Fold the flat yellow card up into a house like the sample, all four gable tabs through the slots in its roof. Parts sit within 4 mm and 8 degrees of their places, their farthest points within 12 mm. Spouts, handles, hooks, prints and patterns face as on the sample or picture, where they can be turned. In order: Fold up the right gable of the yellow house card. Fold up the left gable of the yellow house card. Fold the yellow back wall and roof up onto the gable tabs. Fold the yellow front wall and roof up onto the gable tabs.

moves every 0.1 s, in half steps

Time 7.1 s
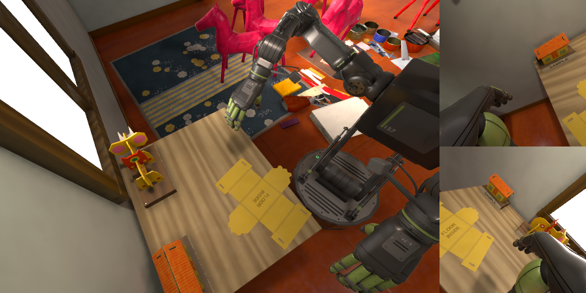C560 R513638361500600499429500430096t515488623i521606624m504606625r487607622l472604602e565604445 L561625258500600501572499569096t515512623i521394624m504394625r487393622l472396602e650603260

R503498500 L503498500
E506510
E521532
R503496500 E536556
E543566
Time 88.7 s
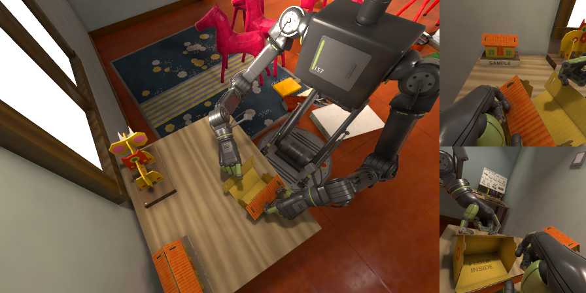C560 R508674323533585459500457410028t516517607i516576608m506544574r490540566l478539560e512669432 L533683303455577546571500570027t516482606i516424607m506457574r490460566l478461559e634678329

R557462445479500478500
R561474442481500482500 Lt500501500i500499500
R556490448485500486500t501500500e521506472 Lt500501501
R546502458490500490500e500496487
R531508472491502492500e494494495 Lt499501501
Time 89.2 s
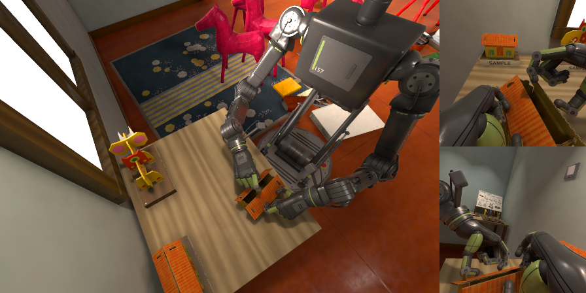C560 R522669310544574449493446416027t517518607i516576608m506544574r490540566l478539560e518671423 L533683303455577546571500570027t517482606i516423607m506457574r490460566l478461559e634678329

R520508483492502493500e503500498
R510506493495500496500 Li500501500
hold
Lt500502500
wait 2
R502506499500502500500
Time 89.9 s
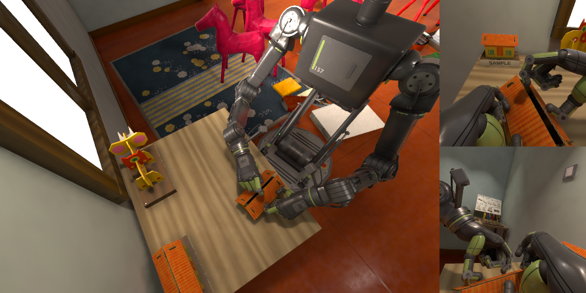C560 R524671307546570446491443418027t517518607i516576608m506544574r490540566l478539560e519671423 L533683303455577546571500570027t516482606i516424607m506457574r490460566l478461559e634678329

R502512496t500500499e495498504 L500506503500502500500
R503514498500502500500e491496504 L498506501
R502512499e491496504 L498508501500502500500
Rt498498500
R502508499
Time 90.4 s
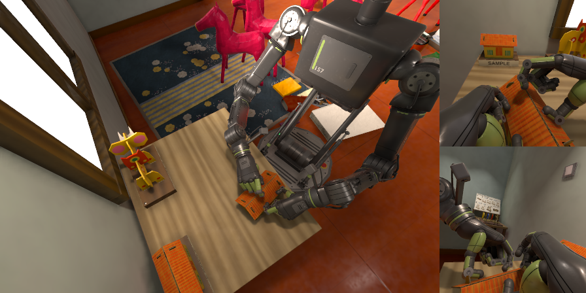C560 R525673307546570446490443418026t518519606i516576608m506544574r490540566l478539560e517670424 L533683303456577547572500569028t517483607i516424607m506457574r490460566l478461559e634678328

Rt497497501 Lt499501500
Li500499500
Rt497497500 Lt498501500
R500506500t497489507i499509510 L500506503t497508508i499489512
R500500500t497480516i499515517 L500502503t496516516i499480519
R499488506t495477517 L503494500499502498500t495519516i500484518
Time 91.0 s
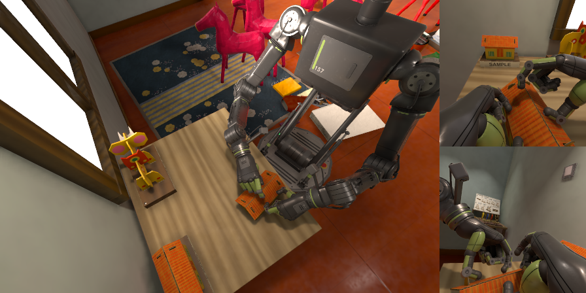C560 R525672306545570445490443418031t516517609i515582615m506544574r490540566l478539560e516670424 L533682303455577546572501569029t515485611i516425612m506457574r490460566l478461559e634678328

R497482512t497479512 L506486501t498514510i501484511
R488478524t499481504i500502502 L514476492t498506503i501485502
R477458542t500488499 L538454477502500499500t502501500i501493499
R473438560t502500500 L558438471t503499500i499497498
R477440567t502504500 L562438473t503499500i499500498
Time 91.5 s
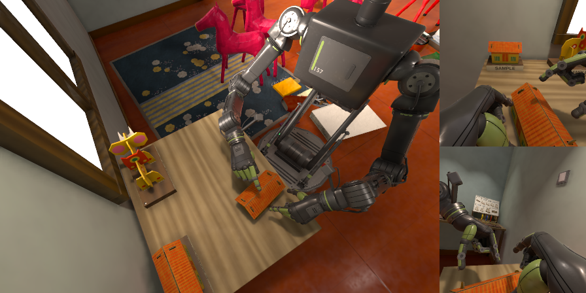C560 R519661316545571446490444418058t513496624i515593626m506544574r490540566l478539560e511668431 L541672298456577546572500569053t513500624i517408628m506457574r490460566l478461559e639674322

R480450557 L555448476
R483464540t501503500 L538462481i499499498
R488478524 L523476488
R494488512
hold
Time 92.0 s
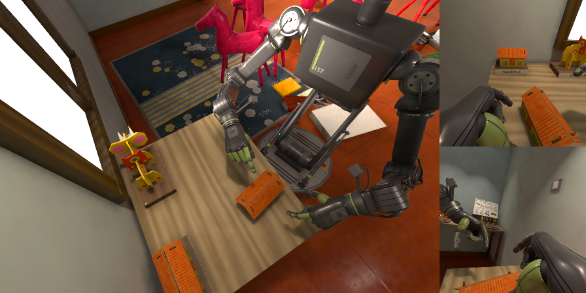C560 R515653325545570445490443418053t515500624i515593626m506544574r490540566l478539560e506665438 L551663293456577546573500569053t515500624i515407626m506457574r490460566l478461559e644671318

L501498502
R501498502
L501498502
hold
L502498503
hold
L501498502
hold
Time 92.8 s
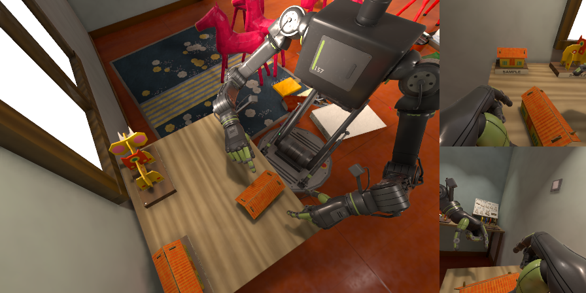C560 R516652325546570446490443418053t515500624i515593626m506544574r490540566l478539560e506665438 L551663293456577546573500569053t515500624i515407626m506457574r490460566l478461559e644671318

hold
hold
hold
L501498502
hold
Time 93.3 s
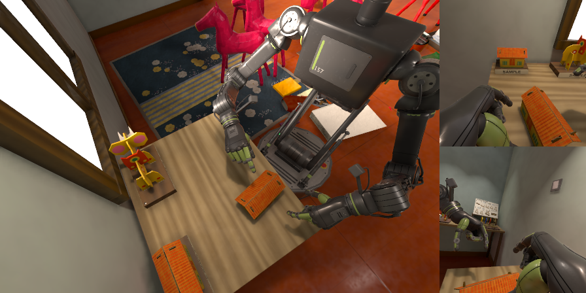C560 R516652325546570445490443418053t515500624i515593626m506544574r490540566l478539560e506665438 L551663293456577546573500569053t515500624i515407626m506457574r490460566l478461559e644671318

done
